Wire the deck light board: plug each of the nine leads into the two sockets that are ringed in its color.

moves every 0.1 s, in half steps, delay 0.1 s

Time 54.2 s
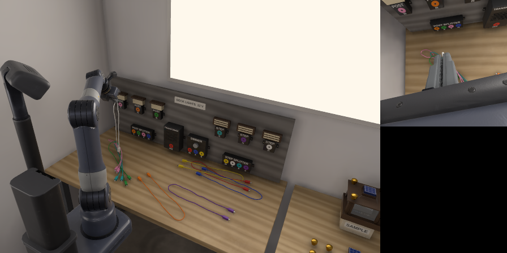C530 R404666594520577561595500469002e405623475

hold
hold
hold
hold
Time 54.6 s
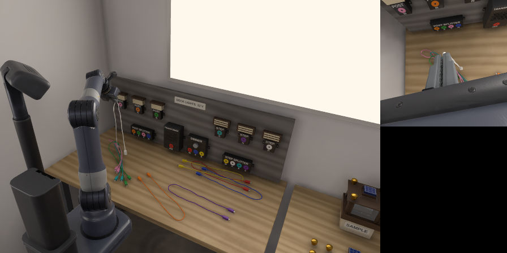C530 R404666594520577561595500469002e405623475

R517510508498502502500
R535524520493504503500
R549536529491508502500
R556542533491510502500
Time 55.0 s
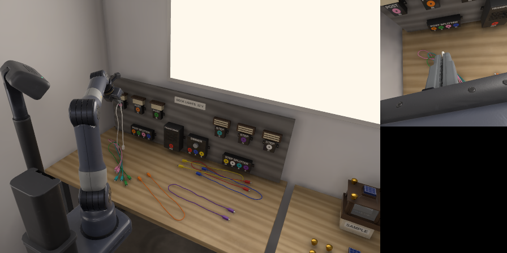C530 R410671598521579557594500466002e405624480

R561548532491510504500
R564552526493510505500
R564556518493510503500
R563558512493510503500
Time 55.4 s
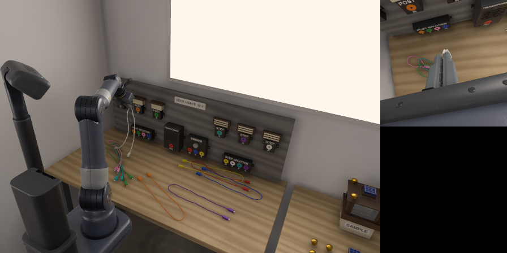C530 R424683604522583550591500459002e407626490

R560560505493512503500
R559562501495512503500
R560562497495510503500
R560562497495510503500
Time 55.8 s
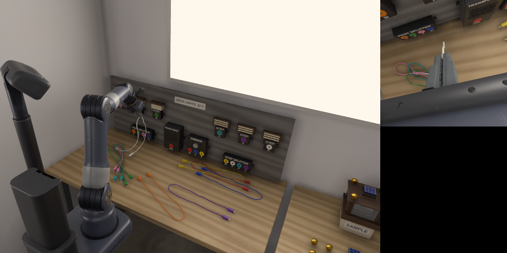C530 R437696605524586545588500452002e410628497

R556560496496512501500
R550554497496510501500
R542542497496508501500
R529530498498506502500
